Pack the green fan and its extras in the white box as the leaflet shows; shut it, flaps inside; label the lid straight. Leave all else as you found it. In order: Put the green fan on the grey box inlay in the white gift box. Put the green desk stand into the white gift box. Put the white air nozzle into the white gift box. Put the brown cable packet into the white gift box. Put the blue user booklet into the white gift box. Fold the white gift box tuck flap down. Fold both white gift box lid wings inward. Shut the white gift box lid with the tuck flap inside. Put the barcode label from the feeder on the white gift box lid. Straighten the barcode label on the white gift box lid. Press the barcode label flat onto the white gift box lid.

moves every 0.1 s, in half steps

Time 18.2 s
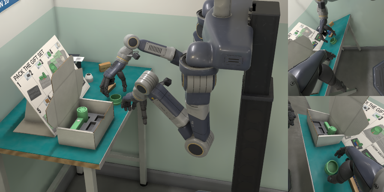C531 R460751672508598484411500455072t515503624i524590625m506590625r490540566l478539560e547732706 L487742612500600500545500411096t515512623i521394624m504394625r487393622l472396602e545747571

R501498499501500501500
hold
hold
R500520500t500506500i500495500m500494500
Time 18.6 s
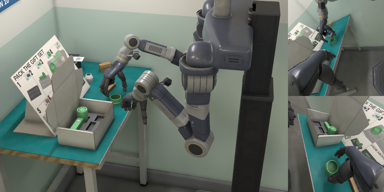C531 R460751672508599485411500455072t515503624i524590625m506590625r490540566l478539560e547732706 L487742612500600500545500411096t515512623i521394624m504394625r487393622l472396602e545747571

R499540499t500512500i500489500m500488500
R499538499t500512500i500488500m500488500
R501524499t500511500i500489500m500489500
R503512500t500503500i500495500m500495500
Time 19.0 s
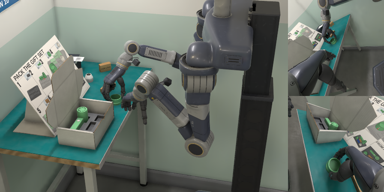C531 R460758673508598484411500455047t515515625i524577626m506577626r490540566l478539560e549735703 L487742612500600500545500411096t515512623i521394624m504394625r487393622l472396602e545747571

Rt500499500i500499500m500499500
Rt500503499i500498499m500498499r500500499l501500499
R501502499t500509499i499496499m500496499r500500497l501500497
Rt500511499i499495500m500495499
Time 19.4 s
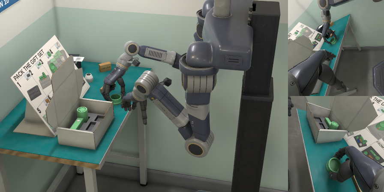C531 R459759673508599485411500455047t515515624i524577625m506577625r490540564l479539558e550735703 L487742612500600500545500411096t515512623i521394624m504394625r487393622l472396602e545747571

Ri499495500r500500497l501500497
Rt500511499i500493500m500493499r500500497l501500498
Ri500493499l500500498
R501496499r500500497l500500498
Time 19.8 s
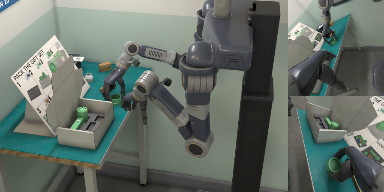C531 R459759673508599485411500455046t515515625i524576626m507576625r490540561l479540555e550735703 L487742612500600500545500411096t515512623i521394624m504394625r487393622l472396602e545747571

R501476496499500499500
R499448487497498497500t501512498r500501497l500501498e474476525
R489424463493494493500
R481414438490492487500
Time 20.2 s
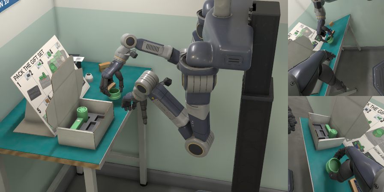C531 R458746667512597481412502452046t515515624i524576625m507576625r490541558l479540553e544730707 L487742612500600500545500411096t515512623i521394624m504394625r487393622l472396602e545747571

R475414421487490484500r500501498l500501498
R474418414486490483500
R472424409492494483500
R470432404499500484500r499501499l500501499e407436477
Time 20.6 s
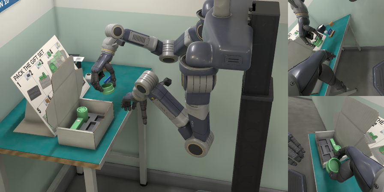C531 R452729648526593475416510447046t515515624i524576625m507576625r490542557l478541551e523718707 L487742612500600500545500411096t515512623i521394624m504394625r487393622l472396602e545747571

R467468398511510492500e417444464
R464508392523516500500e430460449
R464530389520514506500e444478437
R465538391511508509500e457492433
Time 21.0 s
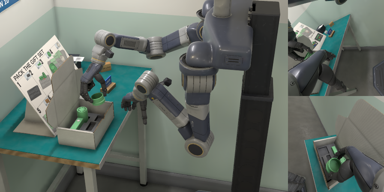C531 R444731624525596485411517457046t515515624i524576625m507576625r490542556l478542551e507709696 L487742612500600500545500411096t515512623i521394624m504394625r487393622l472396602e545747571

R468546394503504511500e469502435
R471552399500502514500
R478562418498500518500
R486568441497500520500
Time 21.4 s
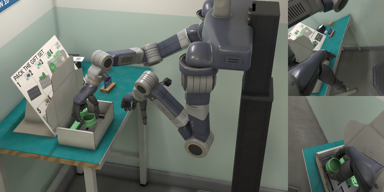C531 R437743604515598485410508457046t515515624i524576625m507576625r490542556l478542551e502710682 L487742611500600500545500411096t515512623i521394624m504394625r487393622l472396602e545747571

R493554467496502518500
R500536489497500514500
R501522499
R501514501
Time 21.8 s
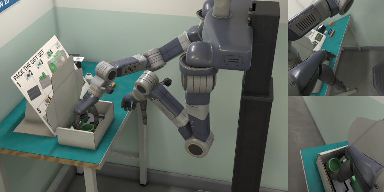C531 R436750601508598484409500458046t515515624i524576625m507576625r490542556l478542551e505716680 L487742612500600500545500411096t515512623i521394624m504394625r487393622l472396602e545747571

R501508501
R501504501
hold
Rt502512498i499494499r500501500
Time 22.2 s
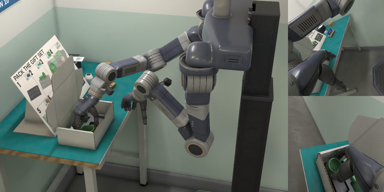C531 R436751601508598484409500458046t515515624i524576625m507576625r490542556l478542551e505716680 L487742612500600500545500411096t515512623i521394624m504394625r487393622l472396602e545747571

R503500500
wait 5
R501498501
hold
hold
hold
R501500501
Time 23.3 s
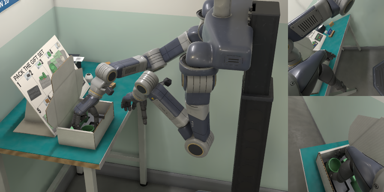C531 R436752601508598484409500458046t516515624i524576625m507576625r490543556l478542551e505716680 L487742612500600500545500411096t515512623i521394624m504394625r487393622l472396602e545747571

R500504503
R500508503
R500508503
R500506500
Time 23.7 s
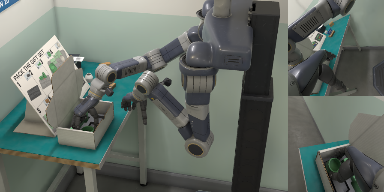C531 R436753602508598484409500458046t516515624i524576625m507576625r490543556l478542551e506717681 L487742612500600500545500411096t515512623i521394624m504394625r487393622l472396602e545747571

R501506499
R503508500
R503510500
R501508501
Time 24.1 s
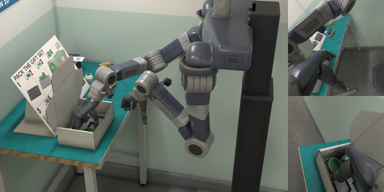C531 R436756602508598484409500458046t516515624i524576625m507576625r490543556l478542551e506718680 L487742612500600500545500411096t515512623i521394624m504394625r487393622l472396602e545747571

hold
Rt500512499
hold
hold
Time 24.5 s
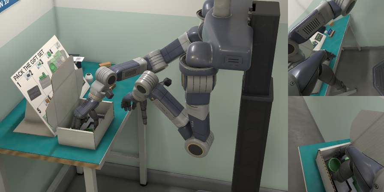C531 R436756602508598484409500458046t516515624i524575625m507576625r490543556l478542551e506718680 L487742611500600500545500411096t515512623i521394624m504394625r487393622l472396602e545747571

Rt500507499i499497499m500496499
R501500499t500501500i500499500m500499500
Rt500499500i500501500m500501500e497494503
Rt500498500i500503500m500503500
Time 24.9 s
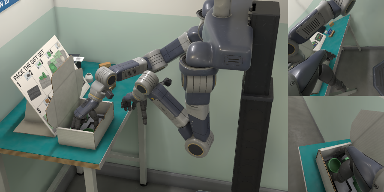C531 R436756602507598484409500458049t515513624i524576625m507577625r490543556l478542551e506717680 L487742612500600500545500411096t515512623i521394624m504394625r487393622l472396602e545747571

Rt500497500i500504500m500504500
Rt500497500i500504500m500504500
Rt500498500m500504500
hold
R503498500m500502500
hold
